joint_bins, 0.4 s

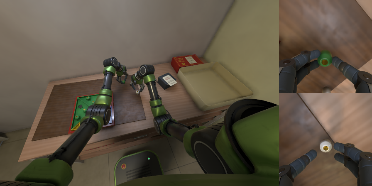R joints -4 24 100 30 -95 139, 615 -132 65, 1 0 -100, -57 -82 0, 33, tips 0 -25 145, 12 24 146, -12 24 146. L joints -18 47 60 25 -75 141, 731 -35 72, 1 -1 -100, 55 -84 1, 21, tips 0 20 145, 12 -18 147, -12 -18 147. Torso joints 517. Base. Camera 107 -20 714, 58 -15 -80, -25 -97 0

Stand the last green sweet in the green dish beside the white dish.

128 128 128 128 128 128 66 128 128 128 128 128 128 128 128 128 150 97 190 121 101 149 12 128 125 128 128 129 128 128 131 127 128 128 128 128
